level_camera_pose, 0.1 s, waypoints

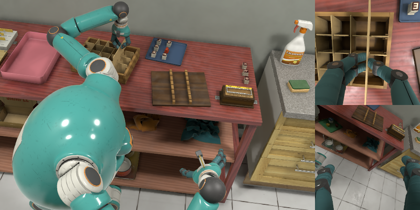R 222 971 679, 5 60 80, 89 -40 24, 126, tips 0 -75 146, 12 74 147, -12 74 147. L -111 1037 1407, -2 98 20, 96 8 -28, 0, tips 0 7 145, 12 -8 146, -12 -7 146. Base. Camera 1998, 5 72 70, 100 -7 0
R555743420505560580589460524126t500500500i500500500m500500500 L472759602498598520596508472000t500500500i500500500m500500500 B500500500

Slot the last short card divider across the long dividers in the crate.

R556743420 L473762602498598520595508471000t500477486i500518491m500519490
